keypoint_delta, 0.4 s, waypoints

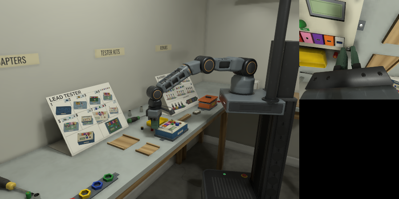R 29 480 1137, 3 100 0, -29 1 -96, 13. Base. Camera 540, 0 28 96, 100 1 0

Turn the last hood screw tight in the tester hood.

R501500492479501499519500500 B500500500
